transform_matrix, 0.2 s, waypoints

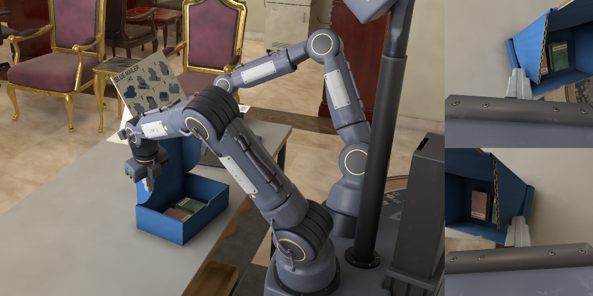R 543 -135 168, 18 27 -94, 26 -94 -22, 0. L 546 133 168, 18 -28 -94, -30 -93 22, 0. Base. Camera -312 1181 945, 46 -77 -44, -85 -52 2
right matrix: 0.947 0.262 0.184 0.543 0.207 -0.939 0.274 -0.135 0.245 -0.221 -0.944 0.168; gripper: 0.000
left matrix: 0.937 -0.302 0.177 0.546 -0.246 -0.928 -0.280 0.133 0.249 0.218 -0.944 0.168; gripper: 0.000
base: 0.000 0.000 0.000

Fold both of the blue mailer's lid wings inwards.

right matrix: 0.966 0.160 0.203 0.559 0.106 -0.962 0.253 -0.106 0.236 -0.223 -0.946 0.170
left matrix: 0.949 -0.262 0.173 0.552 -0.209 -0.939 -0.275 0.120 0.235 0.225 -0.946 0.172
